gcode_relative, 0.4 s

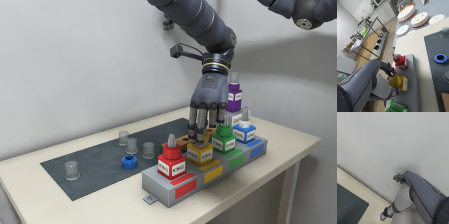R 681 -190 314, 0 0 -100, 100 0 0, 96, tips 15 -12 123, 21 106 124, 4 106 125, -13 107 122, -28 104 102. L 394 37 105, 0 0 -100, 46 -89 0, 34, tips 15 -22 124, 24 -71 125, 6 -71 125, -10 -41 56, -22 -41 51. Camera 21 504 374, 67 -66 -34, -70 -72 0

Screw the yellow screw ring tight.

T2 G91 G1 X0.1 Y1.1 Z-0.1 A-0.1 B-0.1 C37.3 S44.2
T2 M100 (thumb) -0.1 3.4 0.0
T2 M100 (index) 0.1 -4.4 0.1
T2 M100 (middle) 0.0 -4.5 0.1
T2 M100 (ring) 0.2 1.4 6.2
T2 M100 (little) 0.1 1.5 4.7
